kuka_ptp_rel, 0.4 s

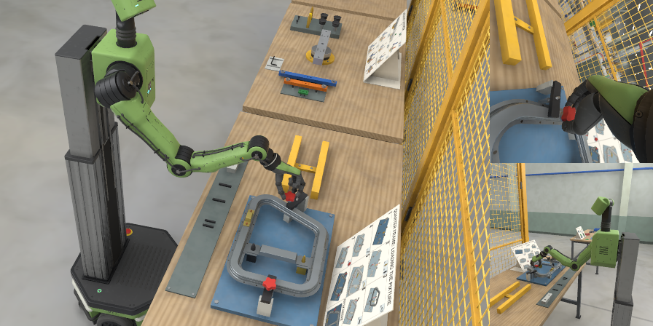R joints 34 -3 85 -74 -41, 678 -147 125, 27 -35 -90, 83 55 3, 29, tips 14 22 124, 24 61 126, 6 69 125, -10 44 56. Torso joints 777. Base. Camera 662 -1571 1403, -8 77 -63, 98 18 8

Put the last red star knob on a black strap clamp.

PTP_REL {A1 3.31, A2 -2.71, A3 -8.32, A4 4.61, A5 -5.02}
GRIP(13.9)
